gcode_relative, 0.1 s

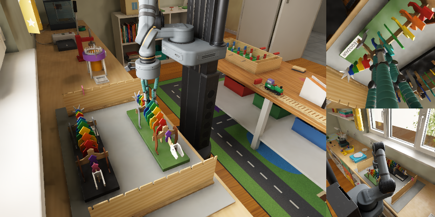R 418 275 173, 0 0 -100, 8 100 0, 20. Base. Camera 797 1036 710, -42 -71 -56, -86 51 0

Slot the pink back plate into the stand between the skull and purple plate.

G91 G1 X0.6 Y-0.2 Z10.2
